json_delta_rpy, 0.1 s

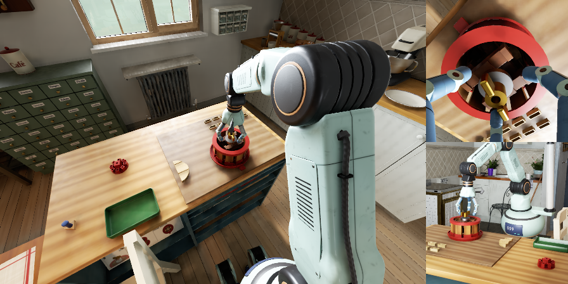R 504 -61 155, 0 0 -100, 87 50 0, 74, tips 0 -44 147, 38 22 147, -41 22 146. Base. Camera 50 184 664, 64 -22 -73, -33 -94 0

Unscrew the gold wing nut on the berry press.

{"arm": {"position": {"x": 1.6, "y": -1.6, "z": -1.0}, "rotation": {"roll": 0.0, "pitch": 0.0, "yaw": -0.5}, "grip": 0.45, "index": {"index_x": -1.3, "index_y": -0.3, "index_z": 0.0}}}
